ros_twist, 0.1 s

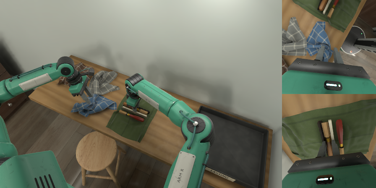R 631 84 38, 0 0 -100, -100 -2 0, 19. L 528 299 121, 1 -34 -94, -94 -32 11, 31. Base. Camera 133 -191 927, 53 26 -80, 44 -90 0

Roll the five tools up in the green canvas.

right_twist: {linear: {x: 0.000, y: 0.000, z: 0.063}, angular: {x: 0.00, y: 0.00, z: 0.00}}
right_gripper: {position: 0.019}
left_twist: {linear: {x: -0.014, y: -0.033, z: -0.011}, angular: {x: 0.14, y: -0.03, z: -0.14}}
left_gripper: {position: 0.031}
cmd_vel: {linear: {x: 0.000, y: 0.000}, angular: {z: 0.00}}
